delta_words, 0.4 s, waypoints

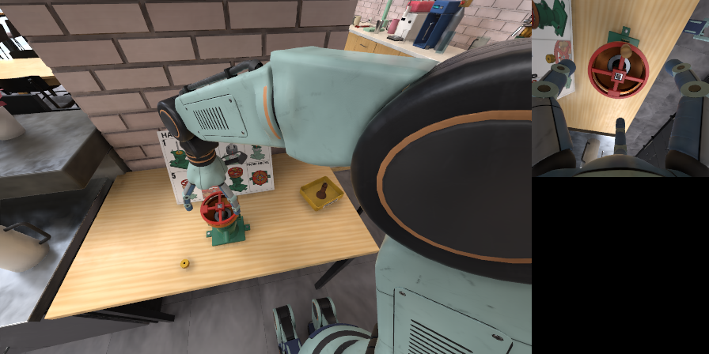R -141 413 295, -1 100 0, -8 0 -100, 134, tips 0 -75 147, 65 37 147, -65 38 147. Base. Camera 638, 0 74 67, 100 0 0

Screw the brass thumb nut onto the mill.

R left 1 up 2 near 1 ccw 1 close 7t500506500i496498500m504498500 B500500500
